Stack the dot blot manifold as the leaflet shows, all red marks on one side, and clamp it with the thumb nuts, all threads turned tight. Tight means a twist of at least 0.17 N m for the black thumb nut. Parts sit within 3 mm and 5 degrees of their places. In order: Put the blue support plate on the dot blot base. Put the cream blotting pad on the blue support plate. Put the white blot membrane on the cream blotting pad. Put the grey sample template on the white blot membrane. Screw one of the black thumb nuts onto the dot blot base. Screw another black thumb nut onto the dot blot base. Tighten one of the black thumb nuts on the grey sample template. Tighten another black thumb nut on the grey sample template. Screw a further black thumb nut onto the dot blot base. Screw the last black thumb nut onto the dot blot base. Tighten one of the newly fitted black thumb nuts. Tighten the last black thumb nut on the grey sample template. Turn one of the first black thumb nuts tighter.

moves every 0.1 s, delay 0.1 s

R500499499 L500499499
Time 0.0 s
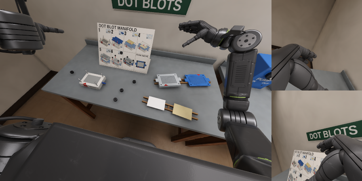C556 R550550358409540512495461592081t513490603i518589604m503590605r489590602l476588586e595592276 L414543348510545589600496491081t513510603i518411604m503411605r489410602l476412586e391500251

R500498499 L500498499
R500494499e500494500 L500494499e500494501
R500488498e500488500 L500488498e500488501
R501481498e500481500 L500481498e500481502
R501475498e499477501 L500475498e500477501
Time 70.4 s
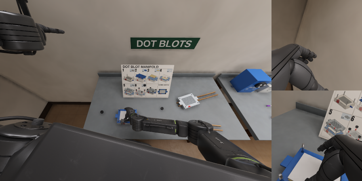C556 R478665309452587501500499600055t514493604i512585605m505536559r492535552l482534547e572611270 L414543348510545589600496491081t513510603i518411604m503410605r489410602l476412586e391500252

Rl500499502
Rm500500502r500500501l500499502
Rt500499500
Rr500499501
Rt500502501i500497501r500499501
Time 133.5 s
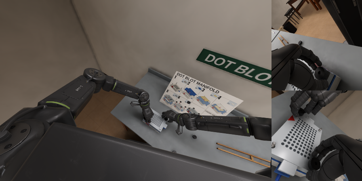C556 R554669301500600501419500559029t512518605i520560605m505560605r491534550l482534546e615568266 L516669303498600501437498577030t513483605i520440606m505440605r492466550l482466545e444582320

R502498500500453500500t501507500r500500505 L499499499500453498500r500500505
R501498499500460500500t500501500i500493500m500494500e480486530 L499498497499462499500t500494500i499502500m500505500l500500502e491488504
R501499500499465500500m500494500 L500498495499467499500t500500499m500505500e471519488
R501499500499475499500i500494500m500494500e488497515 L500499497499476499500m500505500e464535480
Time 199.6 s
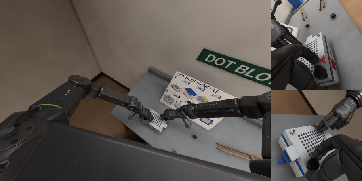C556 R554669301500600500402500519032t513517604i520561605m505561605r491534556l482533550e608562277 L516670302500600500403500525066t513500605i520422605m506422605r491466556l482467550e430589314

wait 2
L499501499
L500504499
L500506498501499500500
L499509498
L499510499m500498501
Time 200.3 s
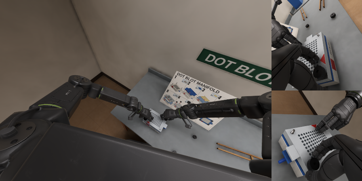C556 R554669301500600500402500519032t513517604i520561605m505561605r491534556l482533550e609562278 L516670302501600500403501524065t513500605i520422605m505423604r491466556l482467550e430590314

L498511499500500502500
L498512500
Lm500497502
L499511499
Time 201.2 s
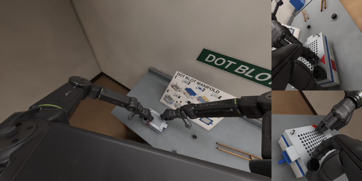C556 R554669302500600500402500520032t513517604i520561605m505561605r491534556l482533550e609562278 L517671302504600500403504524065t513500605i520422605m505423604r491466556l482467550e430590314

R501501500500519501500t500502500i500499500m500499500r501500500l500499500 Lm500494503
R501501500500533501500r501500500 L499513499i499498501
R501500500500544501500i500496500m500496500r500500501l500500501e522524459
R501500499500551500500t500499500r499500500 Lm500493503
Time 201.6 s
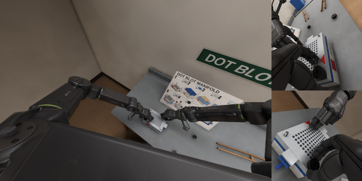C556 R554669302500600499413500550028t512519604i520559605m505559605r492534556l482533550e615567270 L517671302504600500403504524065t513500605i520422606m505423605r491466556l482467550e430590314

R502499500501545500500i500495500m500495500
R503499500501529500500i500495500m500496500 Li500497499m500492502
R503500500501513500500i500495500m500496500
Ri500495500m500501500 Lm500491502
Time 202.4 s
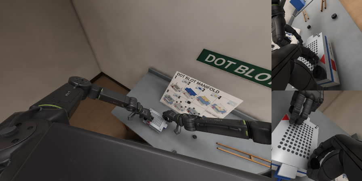C556 R555669302500600500441500581017t513523604i520552605m505554605r491534555l482533549e618575259 L517671303504600500403504524066t513500605i520420605m505423604r491466556l482467550e430590314

R501500500500520500500l501500498
R501500500500529500500t503525490i497485495m500484493r500500498l501500498 Lm500489503
R501500500500535500500t503523492i497487495m500486494r500500498 Li500500499
R502500500500537500500t504517495i498491497m500488496r500500498l500500498e493521494 Li500501499m500488503
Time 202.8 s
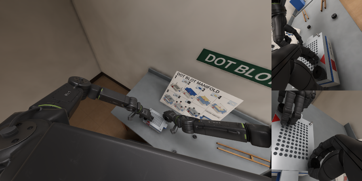C556 R554669302500600500467500594016t510524604i520550605m506554605r491534552l482533547e618579257 L517671303504600500403504524066t513500605i520420605m505423604r491466556l482467550e430590314

R502500500500535500500t506519494i498490496m499487495r500500498l500500498 Li500501500
R502500499501530500500t507522492i497489496m499486494r500500498
R502500499501522500500t508525490i497487495m499484492r500501498l500501498 Li500501501
Rt508526489r500501498 Lm499489503
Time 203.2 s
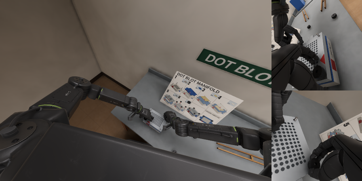C556 R555669302500600500503500600016t510524604i521550605m506554606r492534550l482533545e615586256 L517671302504600500403504524066t513500605i520421605m506423604r491466556l482467550e430590314

R502500499500505500500m498483492 L499513499
Rr500501498l500501499
hold
Rt509525490i495486494r500501499l500501499
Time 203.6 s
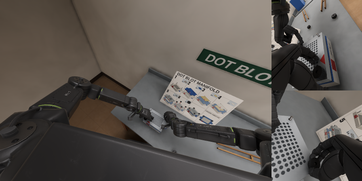C556 R555669302500600500508500600014t510525603i522550605m503553605r492535547l482535543e614587256 L517671302504600500403504524066t513500605i520421605m505423604r491466556l482467550e430590314

Rt505514496i497492497m501491496
R502499500500498500500t500501500i500499500m501499500r500500501l500499500 Lm499488503
Rt500499500i501500500m501501500r500499501l500499501 Li501501500
Rt500499500i501501500m500502500
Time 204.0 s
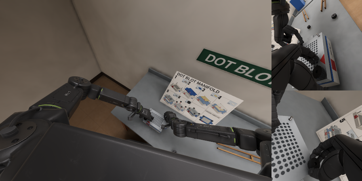C556 R555669302500600501507499600018t510523604i522552606m504555606r492535548l481534543e615586255 L517671302504600500403504524066t513500605i520421605m505423604r491466556l482467550e430590314

Rt500499499i500502499m500502499
Rt500498499i500502499m499502499 Li500501500
R501500500t501495500i500508500m500505500r500500502l500500501
Rt502496501i500508500m501504500r500500503
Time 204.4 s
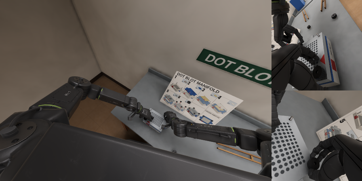C556 R555669302500600500506499600023t510521603i522555605m503558605r492534549l481534544e615586256 L517671303504600500403504524065t513500605i520421605m505423604r491466556l482467550e430590314

Rt502498501i498507500l501499504 Li500501500
Ri498502500r500501504l501499504
Ri498499500m501500500r500500503l500500503
Rl500500501 Lm499487502
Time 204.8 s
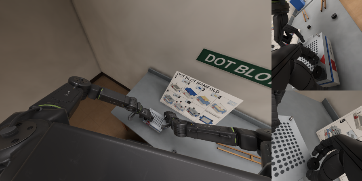C556 R555669302500600500506500600030t512519604i521561605m505560605r492535553l482533548e615586256 L517671303504600500403504524065t513500605i520422605m505423604r491466556l482467550e430590314

R502501501r500500502l500500501
Rl501499502
Rr500500501
Rr500499501
hold
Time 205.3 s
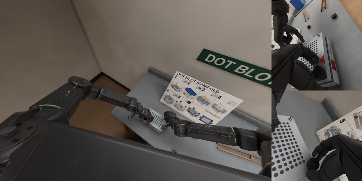C556 R555669302500600500506500600029t512519604i520560605m505560605r492534556l482533550e615586256 L517671303504600500403504524066t513500605i520421605m505423604r491466556l482467550e430590314

Lm500487503
R501500500500499500500 Li500502501
R501501500500494501500
R501501500499487501500e504491502
R501501500499475500500
R501501500499463500500t501501500i500498500m500498500
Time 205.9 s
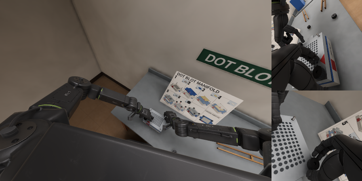C556 R555669302500600500493500600029t512519604i520560605m505560605r492534556l482533550e616584256 L517670303504600500403504524065t513500605i520422606m505423605r491466556l482467550e430590314

R501501500500455500500t501504500i500496500m500495500e509473507
R502500500500453501500i500496500m500495500 Li499501500m499486502
R502500500500465501500t500504500i500496500m500495500
Rt500498500i500496500m500495500
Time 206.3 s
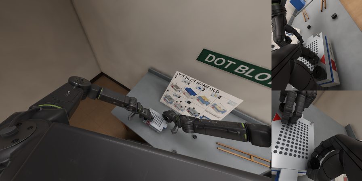C556 R555669302500600500445500583022t513522604i520556605m505555605r492534556l482533550e618575259 L517671303504600500403504524065t513500605i520422606m505423605r491466556l482467550e430590314

Ri500496500m500495500
Rt500503499i500499499m500498499 Lm500485502
Rt501512498i499496499m500496498r500500498l500500498
Rt501518495i499493497m499493496 Li500501500
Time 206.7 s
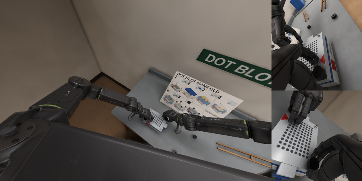C556 R555669302500600500440500580019t513522604i520554605m505553605r492534555l482533550e618574260 L517671302504600500403504524066t513500605i520421606m505423605r491466556l482467550e430590314

R501500500500507500500t502520494i498491497m499490495r500500497l501500498
R500500500500515500500i498490497l501500498 Li500501499
R500500500500525500500t503520494i498489497m500489496r500500498 Lm500485501
R501500500500532500500t504521493r500500498l500500498e497519489
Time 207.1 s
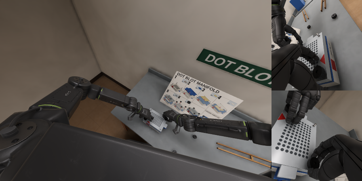C556 R555669302500600500452500588017t510523604i519553605m505552605r492534552l483533547e618577257 L517671303504600500403504524065t513500605i520422605m505423605r491466556l482467550e430590314

R501500500500537500500t506524491i499489496m500488495r500500498l500500498 Li500499500
R502500500500537500500t508527489i498488495m499486493r500500498
R502500500501533500500t509527489m499485493r500500498l500500498e491518500
R502500500501526500500t510527489r500500498l500501498 L500514499i500500501m499486502
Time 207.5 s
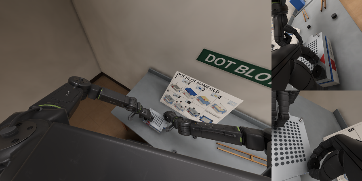C556 R555669302500600500492500600016t508524604i520552604m506553605r492533550l482533545e616584255 L517671303504600500403504524066t513500605i520422605m505422604r491466556l482467550e430590314

R501500500501517500500t511527489r500501498
hold
Lm499487502
Rt513528488m498484492r499501499l500501499 Li500499500
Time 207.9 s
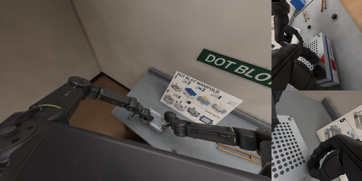C556 R555669302500600500507500600016t508524604i520552604m507553605r492534548l482534544e615586256 L517671303505600500403505524065t513500605i520422605m505422605r491466556l482467550e430590314

hold
Rt511523492i498491497m498487494
R501500500499495500500t504509498i499496499m499495498r501500500 Li501498500
R501500500499489500500t499500500i500501500m499500500l500499501
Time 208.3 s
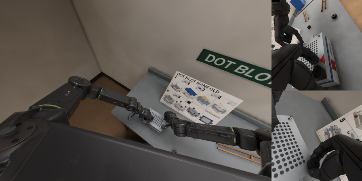C556 R555669302500600500506500600017t508524604i520552605m507553605r492535547l482535543e615586256 L517671303505600500403505524065t513500605i520422605m505422605r491466556l482467550e430590314

R502500500500484500500t499499500m500501500
R502500500500481500500t500499500i500502500m500502500
R502500500500475501500t500498500i500502500m501502500 L500514499i501498500
R502500500500467501500t500495500i500505500m501506500r500499501e508480504 Li501497500
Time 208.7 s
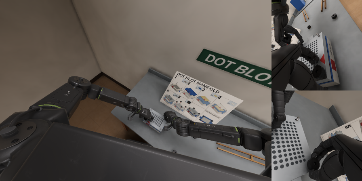C556 R555669302500600500484500599021t508521604i520555605m507556606r493535548l482534544e617583255 L517671303505600500403505524065t513500605i520422606m505422605r491466556l482467550e430590314

R502500500500462501500t503496500m500505500l500500501
R502501500500461500500t504498500m499503499r499499505l501499504
R502500500500471500500i500502500l500500503
Rm499500500l500500502
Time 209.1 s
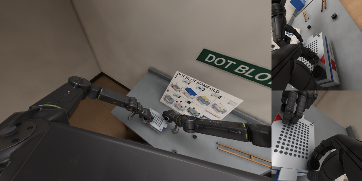C556 R555669302500600500444500583029t511518604i520559605m506560605r492533552l482533547e619575258 L517671303505600500403504524066t513500605i520420606m505422604r491466556l482467550e430590314

Rt501500500r500500502l500500501
Rt501502500i500499500m499498500r500500503l501500503 Li500500499
Rt501504500i500496500m499495500
Rl500500502 Li499501500
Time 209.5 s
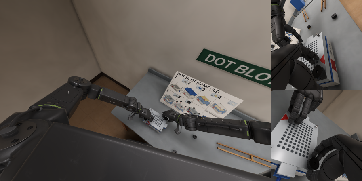C556 R555669302500600500440500580026t512520604i520558605m505558605r492533555l482533549e619574259 L517671303505600500403504524066t513500605i520420605m505422604r491466556l482467550e430590314

Rt500504500i500496500m500495500
Ri500496500m500495500
Rt500501501m500499500 Li500501500
Rt500499500i499500500 Li500502500
Rt501510498i499497499m500495498r500500499 Lm500487502
Rt502521493i498492497m500489495r500500498l501500498
Ri499491497r500500497
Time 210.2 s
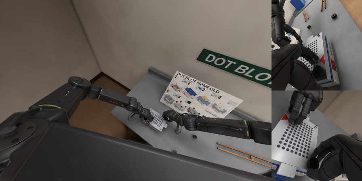C556 R555669302500600500440500580018t513524604i520554605m505554605r492533554l482533549e619574259 L517671303505600500403504524066t513500605i520421605m505423604r491466556l482467550e430590314

Rt502520493i499490497m499489495 Lm499487503
Rr500500498l501500498 Li500502501
Rr500500498
Rm500489496r500500498l500500498
Li500502500
R501500500499507500500r500500498l500500498
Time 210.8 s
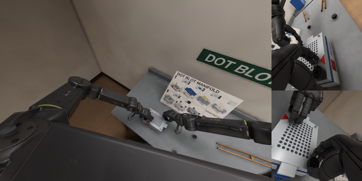C556 R555669302500600500440500580017t513524604i520554605m505553605r492533551l482533546e619574259 L517671303505600500403504524065t513500605i520421606m505423605r491466556l482467550e430590314

R501501500499515500500
R501501500500526500500t501521492i498490497r500501498l500501498
R501500500500532500500m500489495e496519490
R501500500500536500500t504523492i498490497m500488495
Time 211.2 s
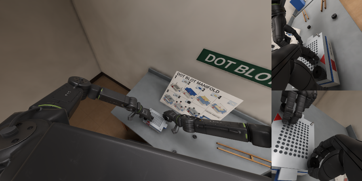C556 R555669302500600500462500592016t509525604i521553605m505554605r492534549l482534544e618579256 L517671303505600500403504524065t513500605i520421605m505423605r491466556l482467550e430590314

R501500501500537500500t506523491i498489496m500487494r500501499l500501499 Lm500486502
R502501500501533500500t508525490i497488496m499486494
R501500500501527500500t510526488i497487495m499485493 Li499502500
R501500500500517500500t512526489i497488496r499501499e494509503
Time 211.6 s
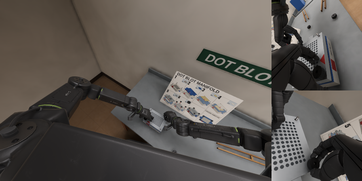C556 R555669302500600500500500600014t506526603i521552605m505553605r492535548l482535543e615586255 L517671303505600500403504524066t513500605i520421605m505423604r491466556l482467550e430590314

hold
hold
Rt515526489r500501500
hold
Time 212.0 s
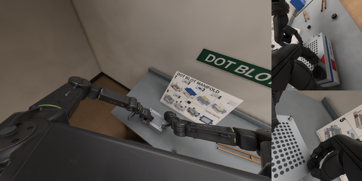C556 R555669302500600500507500600014t506526603i521552605m505553605r491536547l482535543e615587255 L517671303505600500403504524065t513500605i520422605m505423604r491466556l482467550e430590314

R502500500500500500500t513522492i498490496m499488494
R501500500500495500500t505509498i499496499m500495498 Li500502501
R501500500500489500500t499500500i500501500m500501500r500499500 Lm499486502
R501500500500484500500t499499500m500501500
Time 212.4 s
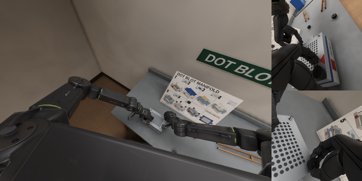C556 R555669302500600500502500600016t505525603i521553605m505554605r492536547l482535543e615586255 L517671303505600500403504524066t513500605i520422606m505423605r491466556l482467550e430590314

R502500500500481500500t500499500i500502500m500502500
R502501500500475500500t500498500i500502500m500502500
R502501500500467500500t501495500i500505500m500505500r500500501l500500501e508480504
R501501500500462501500t504494500i499506500m500505500l500500502
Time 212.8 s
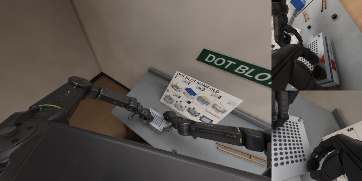C556 R555669302501600500474500597022t505522604i521556605m505557605r492535547l482535543e618581255 L517671303505600500403505524066t513500605i519422606m505422605r491466556l482467550e430590314

R501500500500461501500t506496501r500499505l500499502 Li501502500
R502500500500471501500i499502500r500499504l501498505 Lm500486502
Rt503500500l500499503
Rt502501500r500500502l500500503
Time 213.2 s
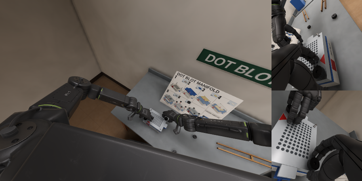C556 R555669302500600501441499581030t511518604i520560605m505560605r492534552l482533547e619575258 L517671303505600500403504524065t513500605i520422605m506423604r491466556l482467550e430590314

R501500500t502503500i500499500m500498500r500500504l500500503
Rt501505500i500496500m500495500
Rm500495500 Lm499485502
Rt500504500i500496500m500495500
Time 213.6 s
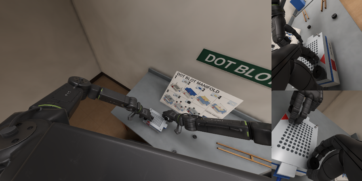C556 R555669302500600500440500580023t513522604i520557605m505556605r492534556l482533550e619575258 L517671303505600500403504524065t513500605i520422605m506423605r491466556l482467550e430590314

Rt500499500i500496500m500495500
Ri500496500m500497500 Li500501500
Ri500496500m500500499
Rt500505499i499499499m500497498
Rt502517496i499494498m500491497r500500498l500500498 Lm498485502
Rt502522493i498491497m499489496l501500498
